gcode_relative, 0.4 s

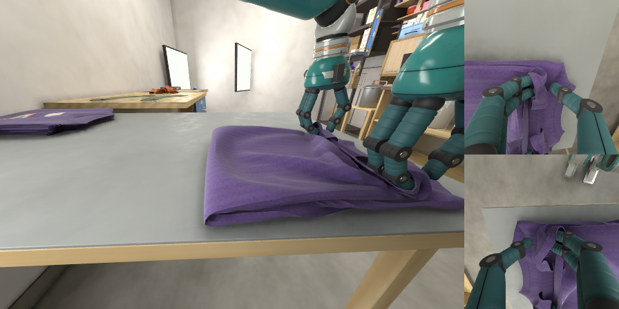R 403 -153 41, 4 -15 -99, -30 94 -15, 27, tips 0 -23 146, 12 22 147, -12 21 147. L 601 -92 41, 5 -13 -99, 30 -94 14, 26, tips 0 23 146, 12 -20 147, -12 -20 147. Base. Head 15 25. Camera 184 24 140, 88 23 -42, 26 -97 0

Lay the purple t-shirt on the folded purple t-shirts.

T1 G91 G1 X0.7 Y-2.6 Z2.8 A-3.4 B-1.0 C0.0 S35.8
T1 M100 (thumb) 0.0 -1.5 -0.2
T1 M100 (index) 0.0 1.6 0.1
T1 M100 (middle) 0.0 3.4 -0.1
T2 G91 G1 X0.3 Y-2.4 Z2.2 A-3.3 B-1.4 C0.0 S35.4
T2 M100 (thumb) 0.0 2.6 -1.2
T2 M100 (index) 0.0 -2.9 0.1
T2 M100 (middle) 0.0 -3.8 -0.2
